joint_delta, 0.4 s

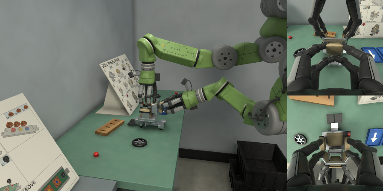R joints -11 6 61 38 131 133 -130, 563 -103 914, 0 0 -100, 5 -100 0, 61, tips 19 -39 147, 18 38 147, -18 38 147, -18 -38 147. L joints -61 -9 24 80 -39 -82 -173, 488 -108 900, 92 5 -39, 5 -100 0, 38, tips 18 25 146, 18 -29 146, -18 -5 140, -18 5 140. Torso joints 736. Base. Camera 254 813 1245, 32 -90 -29, -94 -34 -1

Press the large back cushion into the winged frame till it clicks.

R500501500499500501500501t500500500i500501500m500501500r500500500 L509479554456493516499485t500471488i500542481m500519489r500481489 B500500500
